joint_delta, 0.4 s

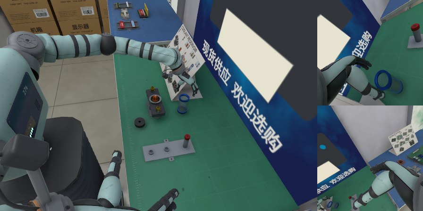R joints -3 93 54 129 -109 91 -89, 362 -304 528, 44 75 -48, 71 -63 -33, 81, tips 13 -10 103, 18 89 104, 3 90 105. L joints 66 44 -60 56 98 -53 2, 656 232 146, 1 0 -100, -86 52 -1, 71, tips 12 3 104, 20 -81 105, 5 -81 105. Torso joints 313. Base. Camera 352 -412 801, 17 65 -74, 98 -22 3

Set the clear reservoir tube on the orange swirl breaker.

R500500499500500499500500 L495496499497495506496499t500500500i500500500m501501500
